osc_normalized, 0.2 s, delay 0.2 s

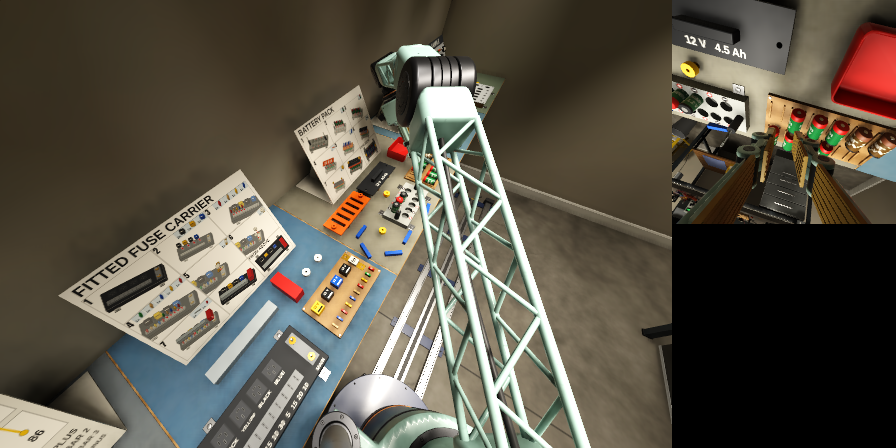R 878 418 938, -9 -63 -77, 99 5 -15, 29. Base. Camera 41 252 1513, 50 34 -80, 57 -83 0

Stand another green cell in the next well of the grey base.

[0.005, 0.003, -0.027, -0.014, -0.024, -0.014, 0.67, 0.000, 0.000, 0.000]
